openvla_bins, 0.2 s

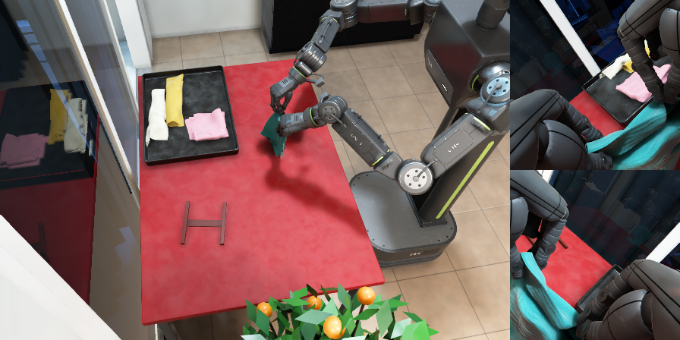R 79 -196 1383, -13 76 64, -90 19 -40, 0, tips 13 31 105, 19 36 103, 6 39 106, -9 36 47, -19 35 43. L 94 -123 1337, -21 43 88, 98 14 17, 0, tips 12 -30 105, 17 -44 106, 2 -41 105, -8 -36 47, -18 -35 43. Base. Camera 1161, 1 -59 -81

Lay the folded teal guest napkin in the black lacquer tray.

134 120 132 128 126 125 0 128 128 128 128 128 128 128 128 128 128 128 128 128 128 128 136 119 132 128 125 124 0 128 128 128 128 128 128 128 128 128 128 128 128 128 128 128 128 128 128
